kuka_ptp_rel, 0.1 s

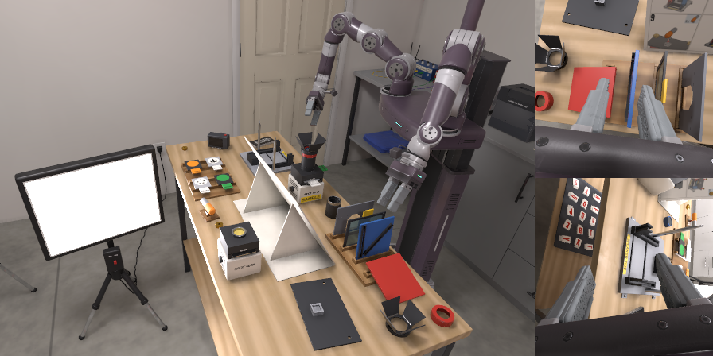R joints 44 57 2 113 -113 -55 114, 399 -278 153, 35 71 -60, 50 40 77, 73. L joints 51 -16 83 81 95 11 46, 353 482 207, 49 31 -82, 21 -95 -23, 36. Torso joints 812. Base. Camera 825 1283 810, -13 -84 -53, -99 12 4

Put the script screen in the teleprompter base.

R: PTP_REL {A1 -1.27, A2 0.03, A3 0.10, A4 -1.63, A5 0.84, A6 1.74, A7 7.70}
L: PTP_REL {A1 1.14, A2 0.36, A3 -1.67, A4 2.60, A5 1.06, A6 1.92, A7 -0.56}
